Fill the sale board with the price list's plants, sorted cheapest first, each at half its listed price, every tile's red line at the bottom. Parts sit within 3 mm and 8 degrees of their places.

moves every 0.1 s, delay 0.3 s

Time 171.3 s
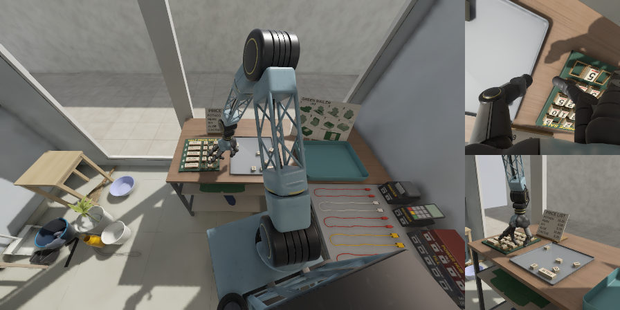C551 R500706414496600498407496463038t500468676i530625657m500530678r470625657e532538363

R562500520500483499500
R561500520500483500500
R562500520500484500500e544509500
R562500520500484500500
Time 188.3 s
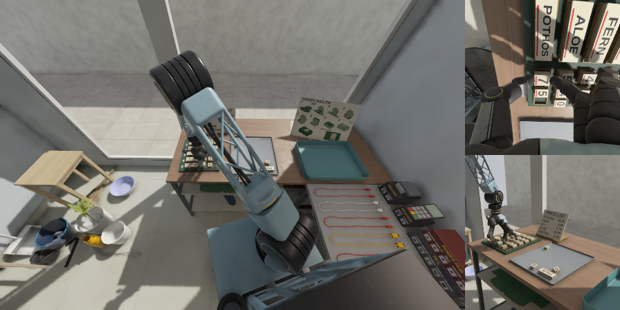C551 R452711402500600503497497600029t500472675i530613666m500524678r470614666e473545341

R500503501
R500504501
R500503500
R500503500
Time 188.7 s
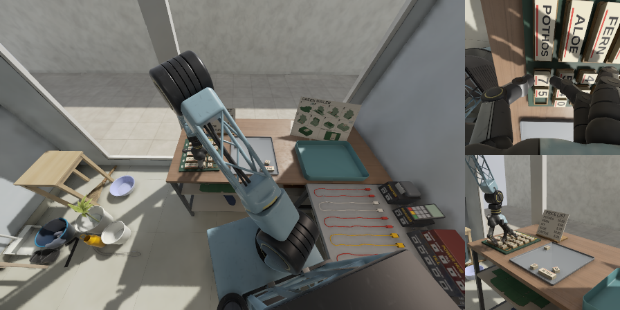C551 R452712402500600503498497600029t500472675i530613666m500524678r470614666e472545341

R500502500t500502500i500504497m500498500r500504497
Rt500501500i500502499m500499500r500502499
Rt500499500i500501500m500500499r500501500
Rm500501500
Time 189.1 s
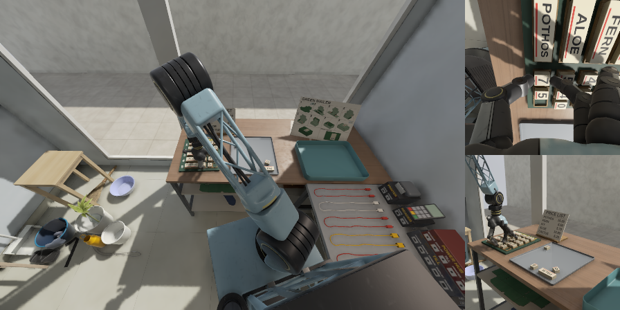C551 R452713402500600503498497600029t500472675i530613666m500524678r470614666e472546342

Rt500499500i500499501m500501500r500499501
Rt500499500m500501500
Rt500499500
Rm500501500
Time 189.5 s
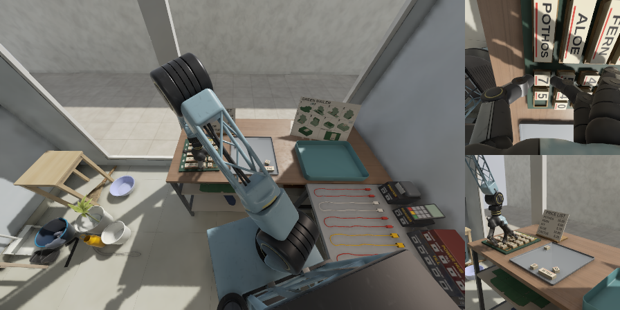C551 R452713402500600503498497600031t500471676i530614666m500525678r470614666e472546342

hold
Rt500501500
Rm500501500
hold
R500496500m500502500
R501492500t500499500
R502488500500501500500t500497500i500504497m500504500r500504497
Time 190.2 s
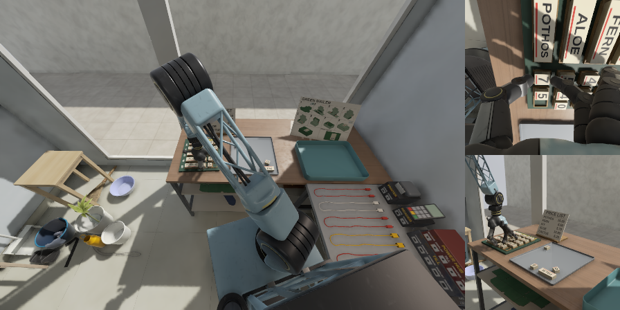C551 R452713402500600503498497600032t500471676i530614666m500526678r470614666e472546342

R506486500500503500500i500507494m500503500r500507494
R518487501500509500500i500508494r500508494
R532490502500517500500
R547495504500524500500i500505495r500505495e511492501
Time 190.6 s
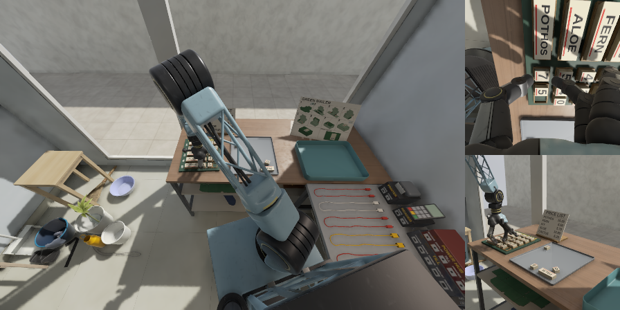C551 R453709402500600503500497600037t500469676i530617664m500529678r470617664e474543340

R556499504500529500500i500504496r500504496e513494505
R560500504500531500500e516495509
R562500505500532500500i500502498e517496511
R562500505499532500500e517498512
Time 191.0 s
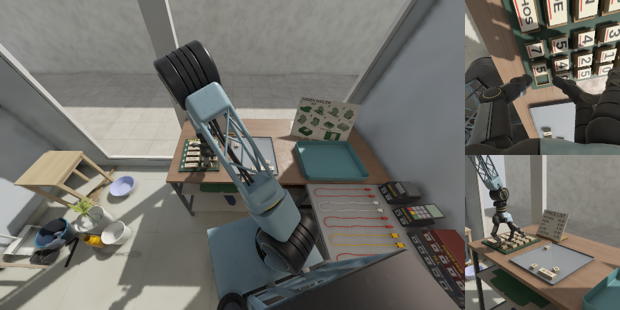C551 R472706404501600504534496594038t500468676i530622659m500530678r470623658e479539340

R561500504499531500500
R561500504500531499500
R562500505500532499500
R562500505500532499500
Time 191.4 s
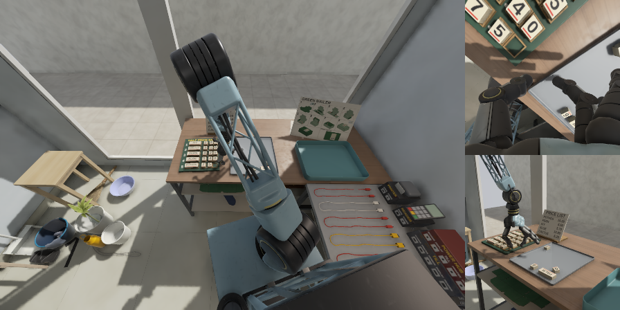C551 R499706405502600502574497567039t500468676i530624657m500530678r470624657e488537346

R562500505500532499500
R561500504500531500500
R561500504500531500500
R562500505500531499500e514512519
